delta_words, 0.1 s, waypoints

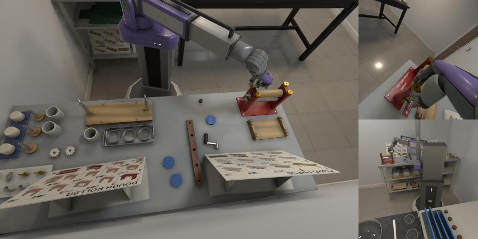R 434 669 529, 0 100 0, 97 0 23, 20, tips 15 29 122, 23 64 123, 6 64 123, -8 32 78, -18 32 70. Base. Camera 1705, 6 90 43, 100 -7 0

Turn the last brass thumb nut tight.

R right 1 cw 15 close 17t502516495i499494498m500492498r500499496l501499497 B500500500
